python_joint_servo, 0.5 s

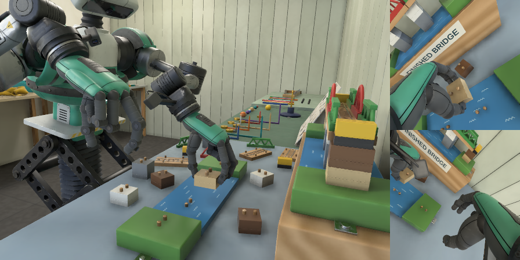R joints -1 62 33 126 68 -86 14, 434 -382 203, 1 0 -100, 100 10 1, 59, tips 15 10 124, 24 84 126, 6 83 125, -10 40 66, -21 39 60. L joints 83 -9 -84 71 35 -85 79, 530 -182 90, 2 1 -100, -100 0 -2, 45, tips 16 -16 124, 23 -77 125, 6 -76 125, -10 -42 56, -22 -42 50. Torso joints 216. Base. Camera 731 -736 331, -38 89 -23, 92 40 2
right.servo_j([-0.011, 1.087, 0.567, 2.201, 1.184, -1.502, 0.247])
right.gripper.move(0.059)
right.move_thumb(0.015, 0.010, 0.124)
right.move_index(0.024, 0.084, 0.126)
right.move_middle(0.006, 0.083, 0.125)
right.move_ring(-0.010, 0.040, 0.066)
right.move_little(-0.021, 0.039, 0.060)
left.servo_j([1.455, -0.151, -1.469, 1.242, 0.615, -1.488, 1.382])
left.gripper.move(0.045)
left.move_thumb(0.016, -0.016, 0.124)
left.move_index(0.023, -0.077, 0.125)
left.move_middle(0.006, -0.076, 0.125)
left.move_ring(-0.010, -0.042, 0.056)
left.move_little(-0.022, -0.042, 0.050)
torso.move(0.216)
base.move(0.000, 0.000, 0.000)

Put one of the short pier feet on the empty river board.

right.servo_j([-0.008, 1.092, 0.562, 2.205, 1.184, -1.502, 0.254])
right.move_index(0.024, 0.083, 0.126)
right.move_ring(-0.010, 0.041, 0.066)
left.servo_j([1.455, -0.144, -1.468, 1.250, 0.615, -1.489, 1.383])
left.gripper.move(0.030)
left.move_thumb(0.016, -0.029, 0.122)
left.move_index(0.023, -0.071, 0.124)
left.move_middle(0.006, -0.070, 0.124)
left.move_little(-0.022, -0.041, 0.051)
base.move(-0.027, -0.093, -0.001)
